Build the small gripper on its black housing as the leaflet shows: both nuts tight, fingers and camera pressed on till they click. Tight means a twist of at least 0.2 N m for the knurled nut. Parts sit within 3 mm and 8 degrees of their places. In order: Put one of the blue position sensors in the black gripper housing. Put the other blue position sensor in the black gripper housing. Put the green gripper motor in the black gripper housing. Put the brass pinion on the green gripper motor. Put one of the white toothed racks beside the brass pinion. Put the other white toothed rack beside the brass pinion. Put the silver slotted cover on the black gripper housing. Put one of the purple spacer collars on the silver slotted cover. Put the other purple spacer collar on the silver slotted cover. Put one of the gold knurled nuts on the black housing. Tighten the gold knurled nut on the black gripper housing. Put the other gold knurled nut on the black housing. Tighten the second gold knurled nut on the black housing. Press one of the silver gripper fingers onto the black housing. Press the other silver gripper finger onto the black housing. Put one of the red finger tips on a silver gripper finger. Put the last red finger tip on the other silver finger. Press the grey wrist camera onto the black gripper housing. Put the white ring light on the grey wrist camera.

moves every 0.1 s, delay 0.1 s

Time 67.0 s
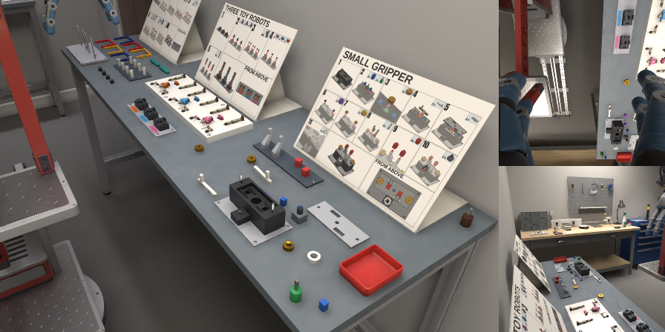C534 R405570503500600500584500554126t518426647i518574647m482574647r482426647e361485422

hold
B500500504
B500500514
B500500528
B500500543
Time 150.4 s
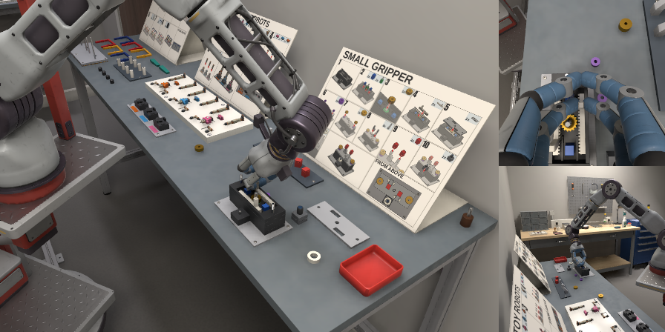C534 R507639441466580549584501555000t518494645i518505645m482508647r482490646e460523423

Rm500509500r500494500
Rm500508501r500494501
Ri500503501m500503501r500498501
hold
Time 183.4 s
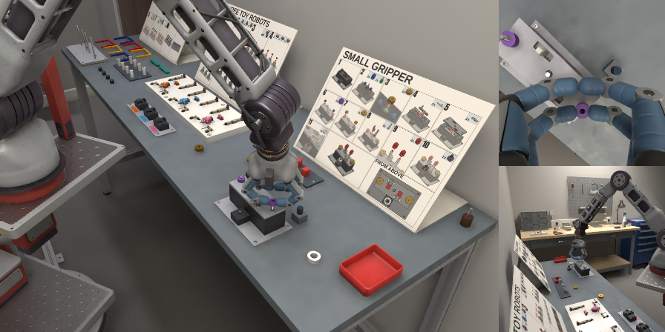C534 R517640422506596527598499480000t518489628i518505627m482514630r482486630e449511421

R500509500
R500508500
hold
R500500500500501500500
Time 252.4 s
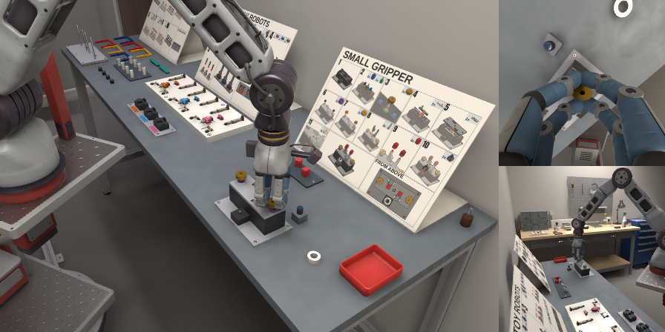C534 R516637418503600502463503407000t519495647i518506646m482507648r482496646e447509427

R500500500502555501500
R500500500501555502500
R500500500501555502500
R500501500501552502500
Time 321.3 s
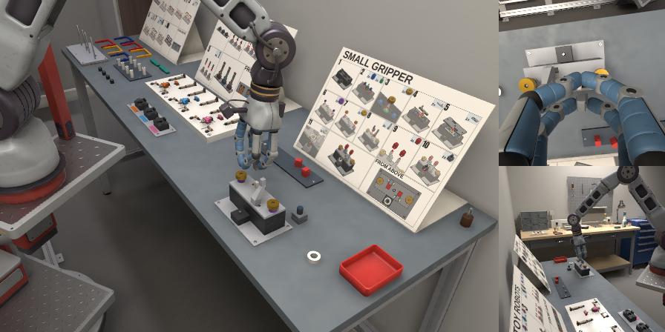C534 R505627437485599492451499587000t518495645i518505645m482513646r482487646e442504440

hold
R500500500500500500500
hold
hold
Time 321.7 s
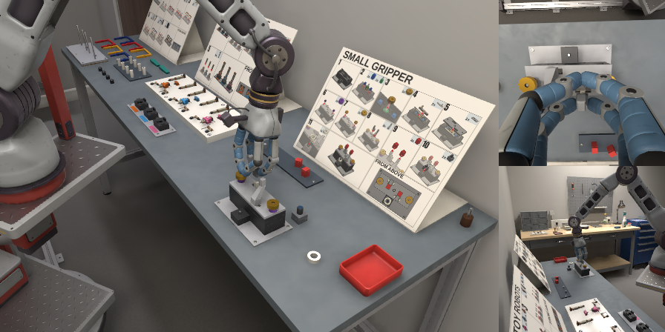C534 R505630436485598491445500584000t518495645i518505645m482513646r482487646e443505440

R500501501
R499507501
R498513501499500499500
R498514500
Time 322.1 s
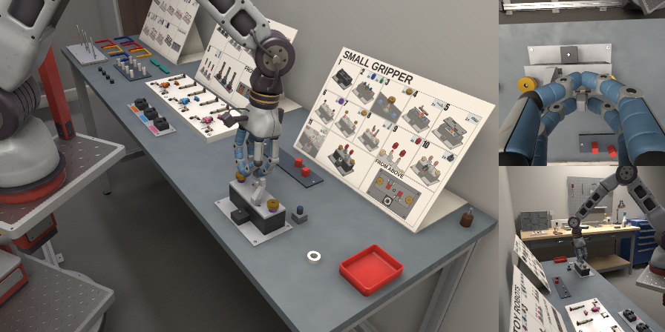C534 R505631436485598491446500584000t518495645i518505645m482513646r482487646e444506440

R499510500
R500506500
R500502500
hold
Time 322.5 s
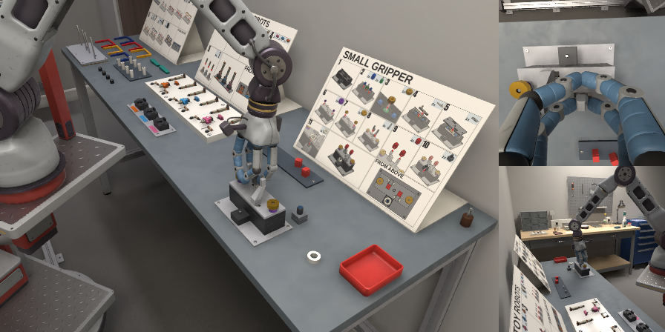C534 R505635436486598490446501584000t518495645i518505645m482513646r482487646e446507440

hold
R500504500
R500508500
R500511500
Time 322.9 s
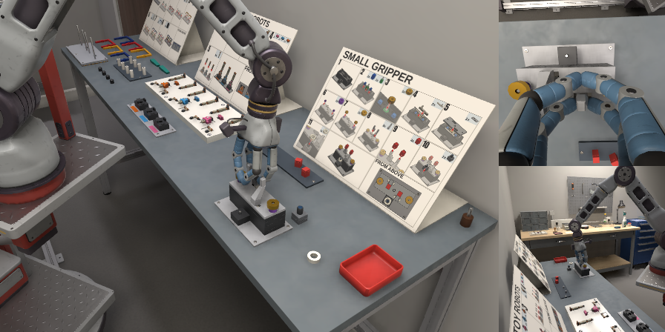C534 R505636436486598490446501584000t518495645i518505645m482513646r482487646e446507440

R500509500
R500506500
hold
hold
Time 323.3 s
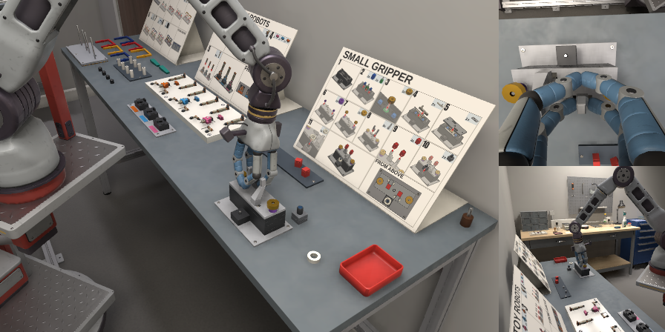C534 R505638436486599490446501584000t518495645i518505645m482513646r482487646e447508440

R500502500
R500500500
R500498500
R500497500
R500497500
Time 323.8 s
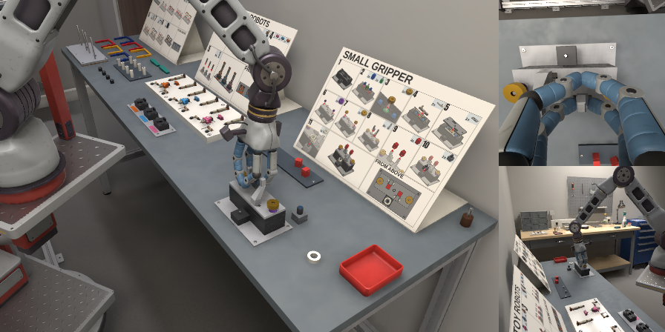C534 R505638436486598490446501584000t518495645i518505645m482513646r482487646e447508440

hold
hold
R500500500t500510495i500484491m500480491r500519491
Rt500500498i500496496m500491496r500509496
R500500500t500489501i500509501m500502500r500497500
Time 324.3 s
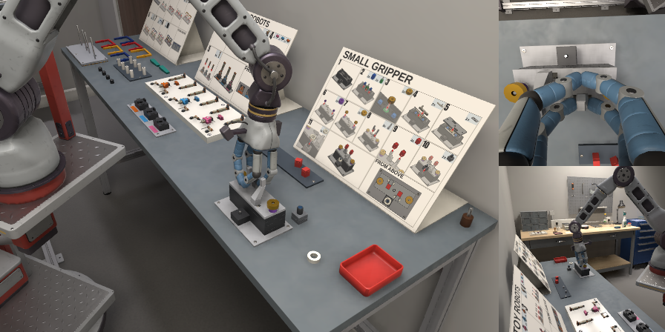C534 R505638436486598490446501584000t518495645i518505645m482513646r482487646e447508440

Rt500486502i500515502m500507501r500493501
Rm500507500r500493500
Rr500495500
Rt500498500i500503500m500502500r500498500
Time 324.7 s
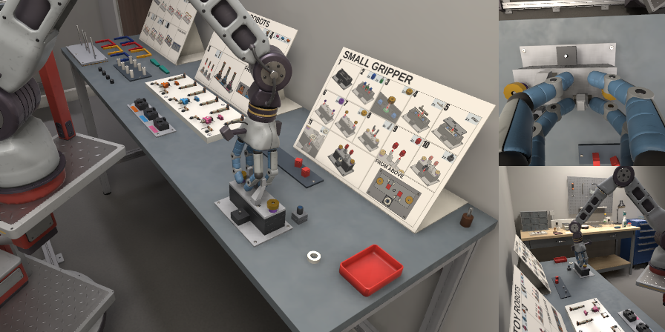C534 R505638436486598490446501584019t518482647i518517646m482518646r482481647e447508440

hold
R500499500
R500493500r500501500
R500485500
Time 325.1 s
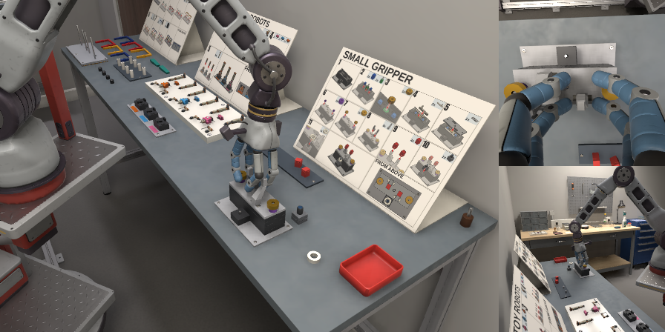C534 R505637436486598490446501584024t518480647i518520646m482520646r482479647e447508440

R500480500
R500482500
R500488500
hold
